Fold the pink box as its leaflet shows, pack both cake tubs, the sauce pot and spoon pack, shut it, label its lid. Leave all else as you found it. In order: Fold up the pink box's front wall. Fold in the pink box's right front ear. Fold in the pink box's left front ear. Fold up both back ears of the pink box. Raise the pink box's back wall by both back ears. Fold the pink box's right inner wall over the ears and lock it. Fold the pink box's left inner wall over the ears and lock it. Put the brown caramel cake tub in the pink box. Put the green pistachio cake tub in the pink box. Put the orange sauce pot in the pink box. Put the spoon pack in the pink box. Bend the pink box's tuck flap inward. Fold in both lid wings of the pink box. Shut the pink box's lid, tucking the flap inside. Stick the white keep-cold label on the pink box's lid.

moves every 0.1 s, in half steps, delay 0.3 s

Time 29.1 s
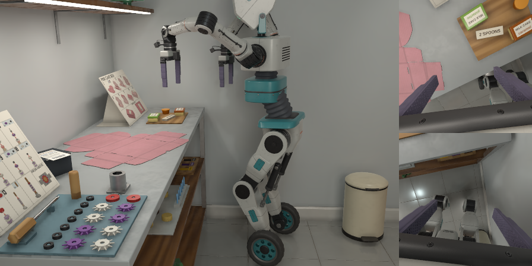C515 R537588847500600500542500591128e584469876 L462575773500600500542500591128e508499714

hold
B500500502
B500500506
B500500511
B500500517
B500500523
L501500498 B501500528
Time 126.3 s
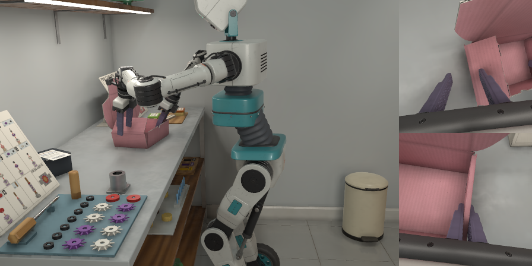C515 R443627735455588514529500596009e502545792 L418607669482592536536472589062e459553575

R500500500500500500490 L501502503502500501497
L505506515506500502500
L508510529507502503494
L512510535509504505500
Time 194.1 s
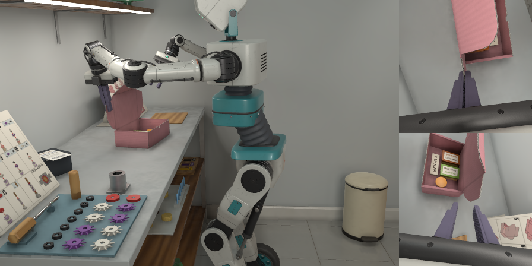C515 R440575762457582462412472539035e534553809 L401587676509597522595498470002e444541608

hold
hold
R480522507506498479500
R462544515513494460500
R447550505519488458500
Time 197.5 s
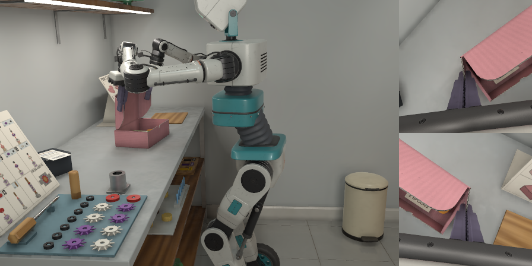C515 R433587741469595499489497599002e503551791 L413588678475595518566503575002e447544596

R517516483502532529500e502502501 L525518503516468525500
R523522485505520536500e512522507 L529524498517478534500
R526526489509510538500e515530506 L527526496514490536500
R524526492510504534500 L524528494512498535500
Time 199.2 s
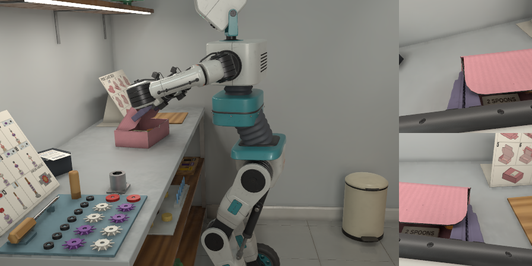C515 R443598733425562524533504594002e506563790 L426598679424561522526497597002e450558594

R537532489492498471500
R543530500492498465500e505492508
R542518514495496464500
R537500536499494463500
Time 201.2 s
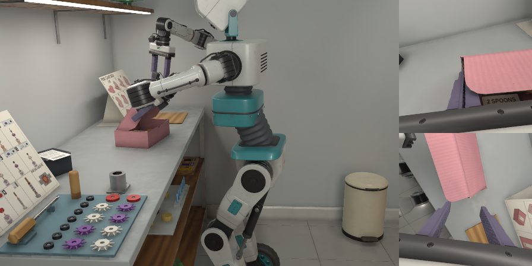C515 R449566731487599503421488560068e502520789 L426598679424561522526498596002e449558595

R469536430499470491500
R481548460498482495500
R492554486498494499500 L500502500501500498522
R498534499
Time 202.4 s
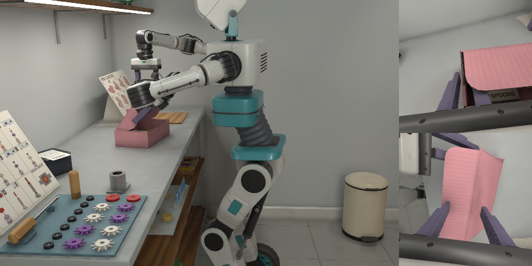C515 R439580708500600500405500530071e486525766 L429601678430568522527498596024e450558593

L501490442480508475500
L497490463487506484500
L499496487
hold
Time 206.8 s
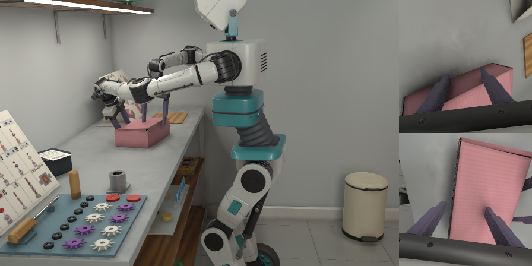C515 R445611707490600502405490529090e487538771 L410620715522586545526450583069e446559629

hold
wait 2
R502478516494514493492 L470476471
R504456534487530490479 L445452442499500502490
R503456548480546490500 L450444425498504506500
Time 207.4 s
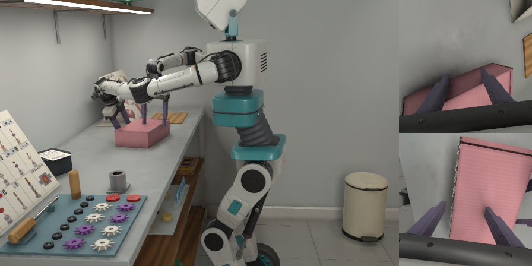C515 R445612707492600502405492530090e486540771 L410620715522586545526450583069e446559629

R506472556475556486465e544498564 L469448415495508509475e491466445
R507480560473558485500 L482450407492510514500
R504478562475558486472 L493452403492512516465
R505478560475558486500 L504454403491514518500
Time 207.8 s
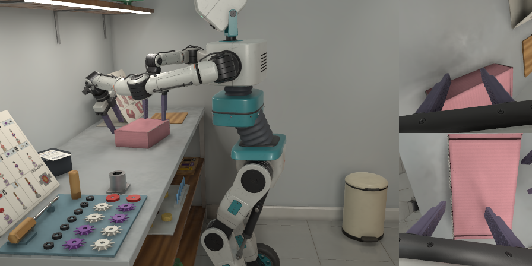C515 R445605713497600494413500550090e491539779 L402611704521587545528451583069e444555625

R502478561475558486487 L514456404490516520466
R502478561475558486500 L530460411487522523500
R500478560475558486486 L545466417484528526500e528472412
R499478562475558486500 L559470420480532529500
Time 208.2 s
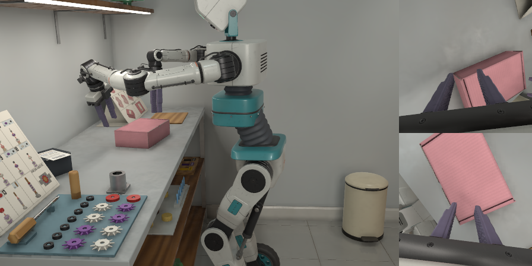C515 R446600727501597474445522580041e503541793 L400600683513592538541460582042e445549606

R499478562475560486486 L567470421479534531500
R499478564475560488500e571502534 L570470424479534533500
R498480559476554489500e565500527 L565470431481532531500
R499488536486532492500e539500515 L542484458489520517500
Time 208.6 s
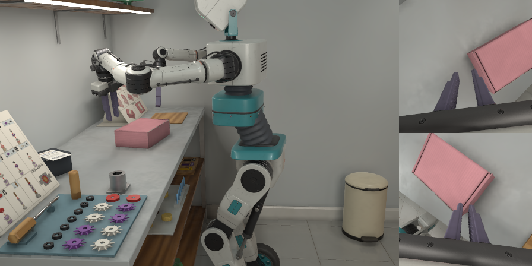C515 R447595741495590457488543590014e517543803 L409592664499597525563481575030e451544586

R500498511e513500505 L514498486
Re502500501 L498502499
hold
R500500500500500500500
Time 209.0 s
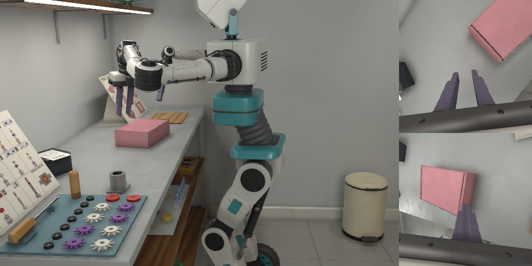C515 R447591752483583446524556579000e530543809 L422586650482597515579505561030e460540572

hold
R498500499 L489502472497510507500
R496500500500498500500 L470504422496526520500
R496498500500496500500 L458504387496536526503
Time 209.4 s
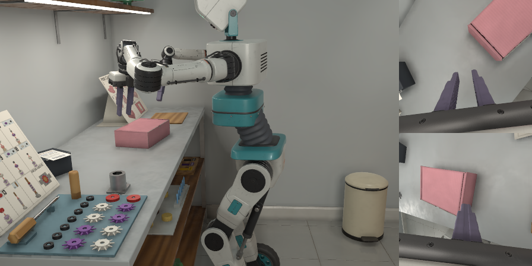C515 R446591752483583446525556579000e530543809 L422586650483597515579505561030e459540572

L455502379495540528500
L454502381495540528500
L456502382495540530500
L456502382493540529500
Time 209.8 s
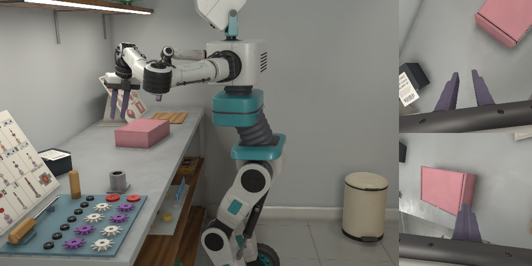C515 R446591752484583446524556579000e528543808 L416587635474595516587516547030e470541561

L456502382493540529500
L455504384495540530500
L455504384495540530503e551496484
L457512402492540531500
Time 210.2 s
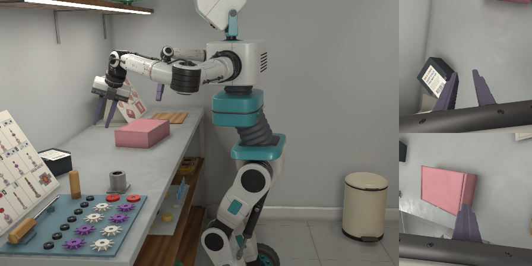C515 R446591753484583446524556579000e528543808 L406588609459588523591537518033e493539548

L457526434489540534500
L458548471486540537500
L457568505484540541500
L468560516486530531500
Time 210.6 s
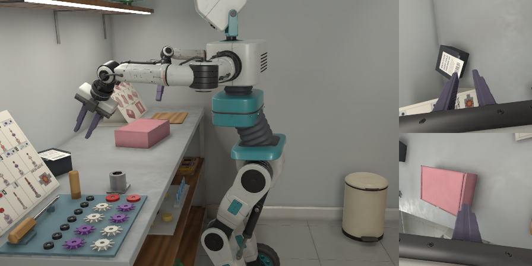C515 R446591753484583446524556579000e528543808 L396589584449579534581557490033e504537544

L486530509492514516500
hold
hold
hold
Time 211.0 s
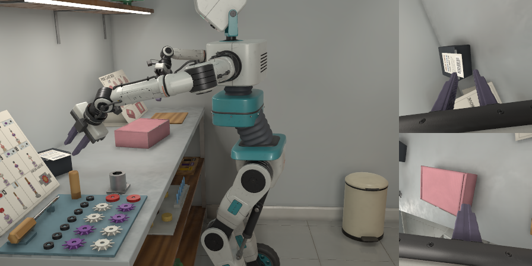C515 R446591753484583446524556579000e528543808 L388601581440568542557574464036e501539545

L481524516
L460544532500502500500
L454544536
L458530531
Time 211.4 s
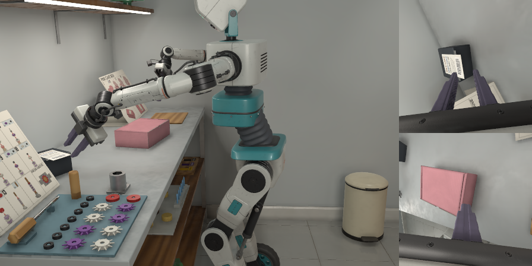C515 R446591753484583446524556579000e528543808 L387602582439567542555574462036e501539545

L461516530
L462502526500500500500
L477484515
L494470504500500500474
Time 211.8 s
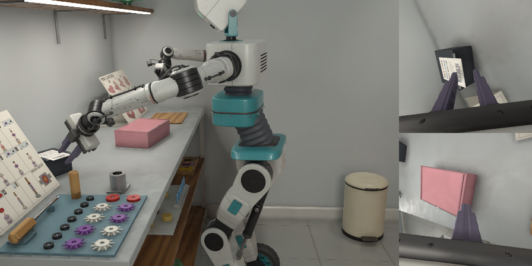C515 R446591753484583446524556579000e528543808 L378610589439567543554574461036e490542549

L503478499
hold
hold
hold
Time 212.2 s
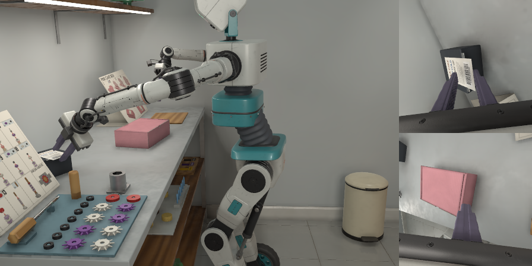C515 R446591753484583446524556579000e528543808 L373608592440567543555574461036e485543551

hold
L494504504500500500490
hold
L497506503
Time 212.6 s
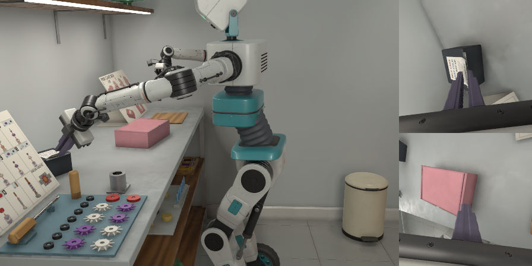C515 R446591752484583446523556579000e528543808 L374606592440567543555574461010e486543551

L500494500
L505476498
L508454495
L514442492
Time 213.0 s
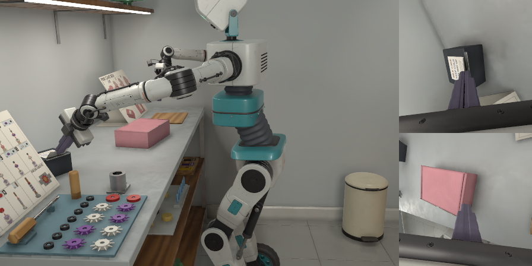C515 R446591753484583446524556579000e528543808 L374606592439567543555574462000e486543551

L513430490
L517422494
L534430507497492497500
L551446524497484492500
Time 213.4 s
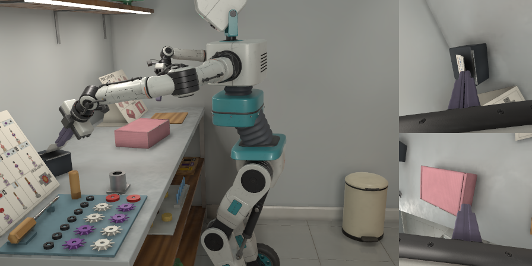C515 R446591753484583446524556579000e528543808 L375597591439567543555574461000e489541549

L565466542495476490500
L574482557494472487500
L576488570494472487500
L570490579496476488500
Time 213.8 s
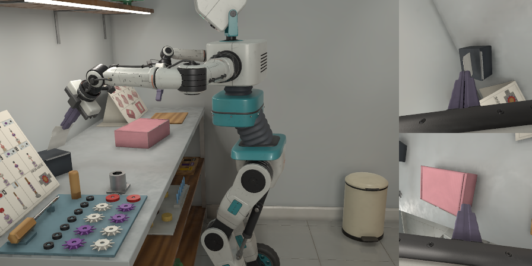C515 R446591753484583446524556579000e528543808 L383582592439569538559572464000e496539546

L561494590497482490500
L554500603498488493500
Re499500502 L547504617498494493500e415500536
L541504626498498493500e400494553
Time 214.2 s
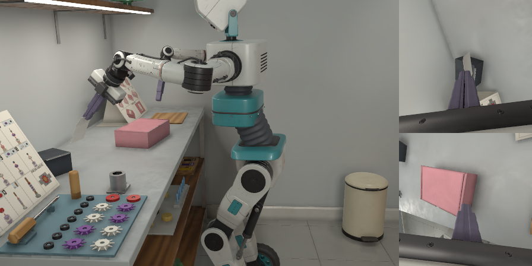C515 R446591753484583446524556579000e528543808 L399578607439576522571565474000e498538546

L539504627
L538506629500500496500
L538506629500500494500
L538506629
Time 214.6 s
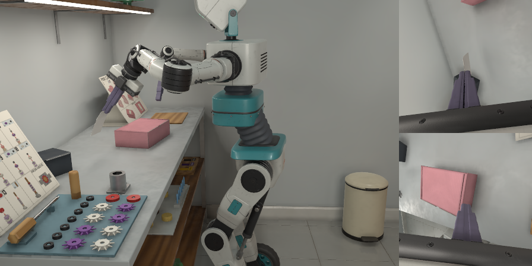C515 R446591753484583446524556579000e528544808 L410578632441579517576561477000e481538554

L539506627e416488622
L539508625e431486628
L537510620503502503500e448494628
L533512614503500510500e461500627
